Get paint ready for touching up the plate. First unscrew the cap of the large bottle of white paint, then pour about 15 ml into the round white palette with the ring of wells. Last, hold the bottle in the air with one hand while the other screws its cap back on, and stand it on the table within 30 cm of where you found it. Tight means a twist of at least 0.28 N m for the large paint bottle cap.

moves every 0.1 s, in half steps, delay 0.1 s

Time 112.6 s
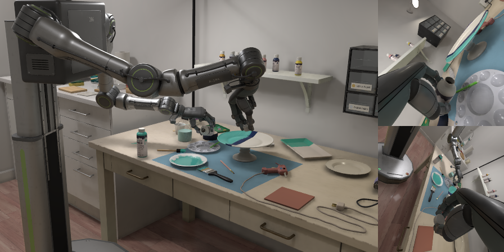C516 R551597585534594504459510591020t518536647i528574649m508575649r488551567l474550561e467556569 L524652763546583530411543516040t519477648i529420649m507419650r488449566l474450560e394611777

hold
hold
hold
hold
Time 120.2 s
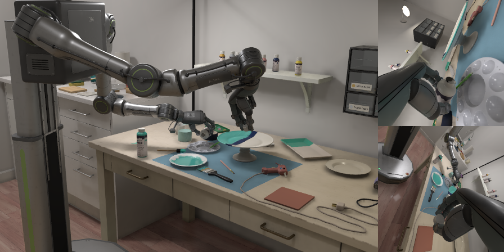C516 R551597586533594504459510591020t520536648i529574649m508574648r488552567l474550560e467556569 L524655763550573547413543525040t519477648i529420649m507419650r488449566l474450560e392616767

Rt502538484
hold
hold
L499490501487500502500
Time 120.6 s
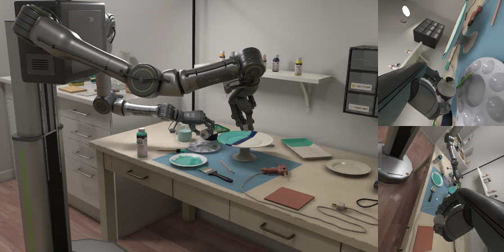C516 R551597586533594504459510591020t518536648i529574649m508574648r488552567l474550560e467556569 L524655763550573547413543525040t519477648i529420649m507419650r488449566l474450560e392616767

L499484504477500506500
L499484504477500506500
L499490501
hold
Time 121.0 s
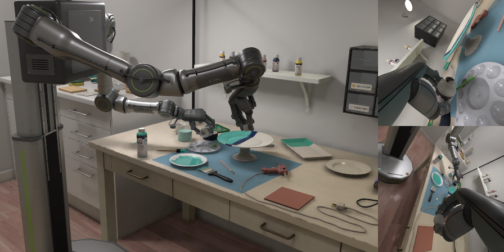C516 R551597586534594504459510591020t518536648i529574649m508574648r488552567l474550560e467556569 L524654763548579538412543520040t519477648i529420649m507419650r488449566l474450560e393613773

hold
hold
hold
hold
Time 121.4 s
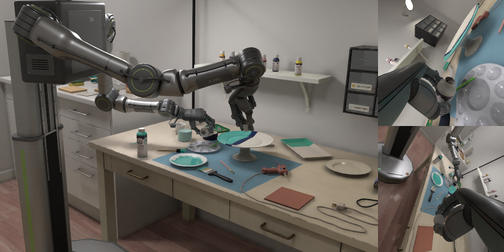C516 R551597585533594504459510591020t518536648i529574649m508574648r488552567l474550560e467556569 L524654763547580538412543520040t519477648i529420649m507419650r488449566l474450560e393613773

hold
hold
hold
hold
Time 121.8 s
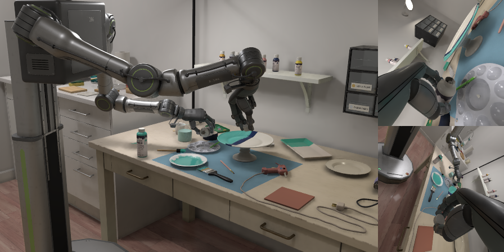C516 R551597586533594504459510591020t518536648i529574649m508574648r488552567l474550560e467556569 L524654763547579538412543520040t519477648i529420649m507419650r488449566l474450560e393613773

hold
hold
hold
hold
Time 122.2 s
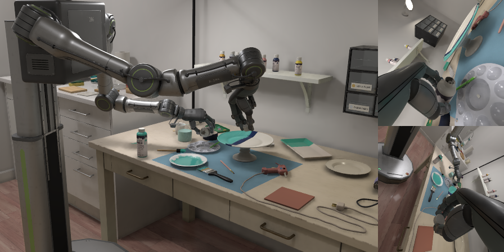C516 R551597586533594504459510591020t518536648i529574649m508574648r488552567l474550560e467556569 L524654763547579538412543520040t519477648i529420649m507419650r488449566l474450560e393613773

L497504497513500496500
L496510493524500493500
L496506490531500491500
L496496490528500491500
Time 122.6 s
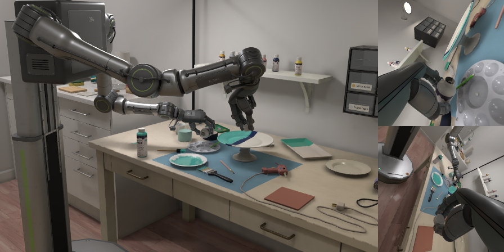C516 R551597586533594504459510591020t518536648i529574649m508574648r488552567l474550560e467556569 L524655763550573546413544524040t519477648i529420649m507419650r488449566l474450560e392616768

L496490493520500494500
hold
hold
hold
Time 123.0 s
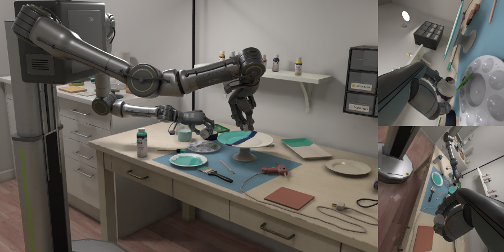C516 R551597585533594504459510591020t518536648i529574649m508574648r488552567l474550560e467556569 L524654763552568552415544528040t519477648i529420649m507419650r488449566l474450560e391617764

hold
hold
hold
hold
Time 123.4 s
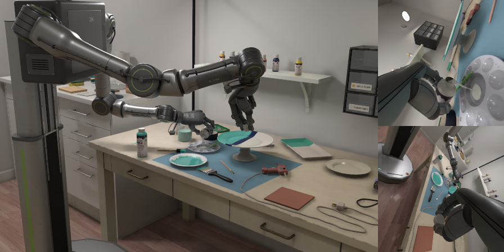C516 R551597586533594504459510591020t518536648i529574649m508574648r488552567l474550560e467556569 L524654763552568552415544528040t519477648i529420649m507419650r488449566l474450560e391617764

hold
hold
hold
hold
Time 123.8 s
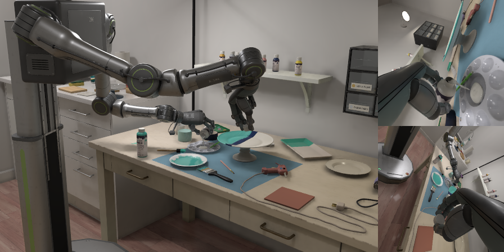C516 R551597586533594504459510591020t518536648i529574649m508574648r488552567l474550560e467556569 L524654763552568552415544528040t519477648i529420649m507419650r488449566l474450560e391617764

hold
hold
hold
hold
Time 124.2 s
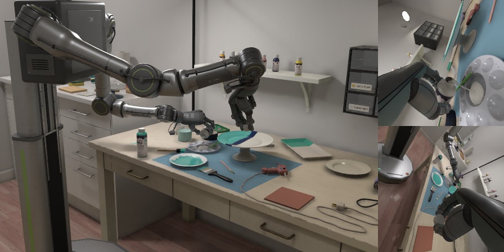C516 R551597586533594504459510591020t518536648i529574649m508574648r488552567l474550560e467556569 L524654763552568552415544528040t519477648i529420649m507419650r488449566l474450560e391617764

hold
hold
hold
Rt505538484m498481492
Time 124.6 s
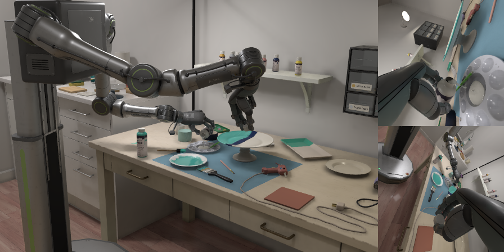C516 R551597586533594504459510591020t518536648i529574649m508574648r488552567l474550560e467556569 L524654763552568552415544528040t519477648i529420649m507419650r488449566l474450560e391617764

hold
hold
hold
hold
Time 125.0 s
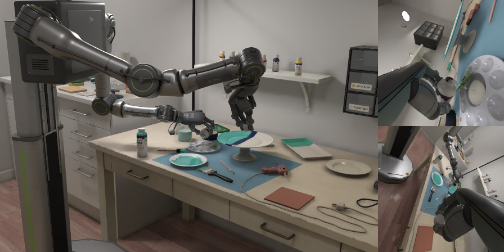C516 R551597586533594504459510591020t519536648i529574649m505573649r488552567l474550560e467556569 L524654763552568552415544528040t519477648i529420649m507419650r488449566l474450560e391617764

Rt503538484i496478491m501483492
Rt502533487i497481493m501486494
Rt501527491i497484494m501489495
hold
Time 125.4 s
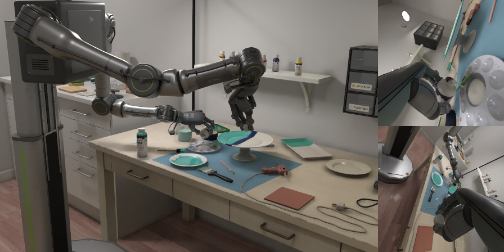C516 R551597586533594504459510591020t519536648i529574649m507574649r488552567l474550560e467556569 L524654763552568552415544528040t519477648i529420649m507419650r488449566l474450560e391617764

Rm500488495
hold
hold
hold
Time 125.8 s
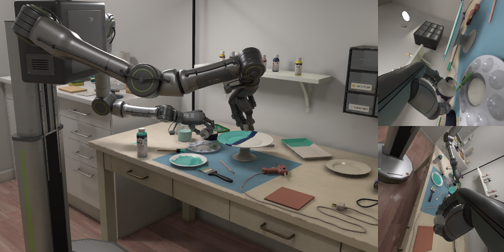C516 R551597586533594504459510591021t518535648i528573649m507574649r488552567l474550560e467556569 L524654763552568552415544528040t519477648i529420649m507419650r488449566l474450560e391617764

L499498499497500500500
L500496503482500505500
L502494507463500509500
L502484510453504505500
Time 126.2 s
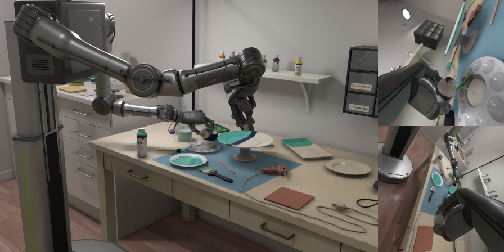C516 R551597585534594504459510591021t518535648i528573649m507574649r488552567l474550560e467556569 L524654763550574545413544524040t519477648i529420649m507419650r488449566l474450560e392615768

L500478508452506498500
L500470506445508491500
L503466503440506487500
L501472501455504489500
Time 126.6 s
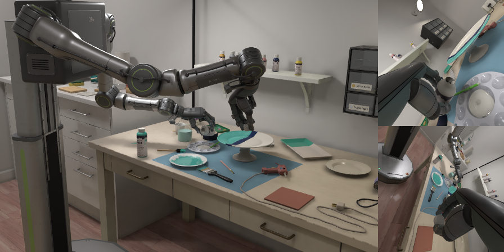C516 R551597586534594504459510591021t518535648i528573649m507574649r488552567l474550560e467556569 L525651763554583517416553511040t519477648i529420649m507419650r488449566l474450560e392608782

hold
L499492499493502499500
hold
hold
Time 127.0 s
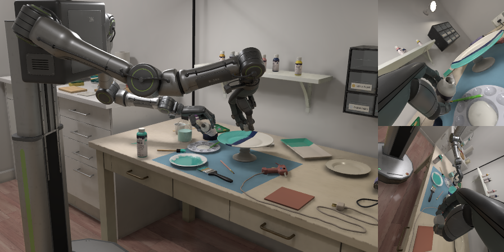C516 R551597585533594504459510591021t518535648i528573649m507574649r488552567l474550560e467556569 L525649763556583507417555506040t519477648i529420649m507419650r488449566l474450560e392606785

hold
hold
Rt501528490i498486495
hold
